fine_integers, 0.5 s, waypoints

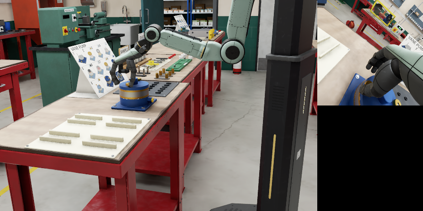R 546 241 126, 9 3 -100, 94 34 10, 50, tips 21 17 149, 31 86 149, 8 86 150, -13 48 80. Base. Camera -506 1352 490, 58 -76 -30, -80 -60 -2
54648,24115,12572,17728,25218,1226,4977,2143,1679,14943,3094,8557,14946,800,8575,14985,-1329,4813,7954,0,0,0

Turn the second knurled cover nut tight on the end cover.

56845,23062,12494,17714,25174,1354,3069,1719,3591,14725,3090,8547,14944,795,8553,14983,-1327,4806,7976,1,0,7
